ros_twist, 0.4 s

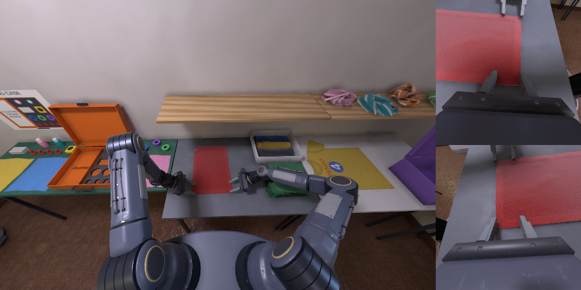R 452 -83 22, -4 74 -67, 100 5 0, 50. L 440 148 21, 4 -74 -67, -100 -6 0, 50. Base. Head 0 48. Camera 53 0 843, 67 0 -74, 0 -100 0

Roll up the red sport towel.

right_twist: {linear: {x: -0.001, y: 0.002, z: -0.003}, angular: {x: 0.00, y: 0.00, z: 0.00}}
right_gripper: {position: 0.050}
left_twist: {linear: {x: -0.001, y: 0.000, z: -0.005}, angular: {x: 0.00, y: 0.00, z: 0.00}}
left_gripper: {position: 0.050}
cmd_vel: {linear: {x: 0.000, y: 0.000}, angular: {z: 0.000}}
head: {pan: 0.00, tilt: 0.00}
